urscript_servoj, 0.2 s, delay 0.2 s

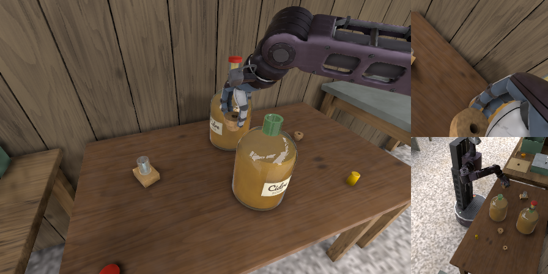R joints 132 54 -111 109 92 -68 45, 499 -176 1013, 0 0 -100, 98 19 0, 36, tips 13 10 105, 20 60 105, 5 59 105, -8 35 47, -18 35 43. Torso joints 509. Base. Head -13 37. Camera 135 -23 1245, 78 -19 -60, -23 -97 0
servoj([2.3105, 0.9343, -1.9300, 1.9046, 1.6060, -1.1938, 0.7871])
rq_move(140)
set_thumb([0.013, 0.010, 0.105])
set_index([0.020, 0.060, 0.105])
set_middle([0.005, 0.059, 0.105])
set_ring([-0.008, 0.035, 0.047])
set_little([-0.018, 0.035, 0.043])
set_torso([0.509])
set_base([0.000, 0.000, 0.0000])
set_head([-0.2351, 0.6426])

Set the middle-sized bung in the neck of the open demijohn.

servoj([2.4759, 0.9764, -2.0121, 1.6265, 1.8259, -1.2790, 0.3877])
rq_move(186)
set_thumb([0.015, 0.042, 0.097])
set_index([0.018, 0.044, 0.101])
set_middle([0.004, 0.043, 0.099])
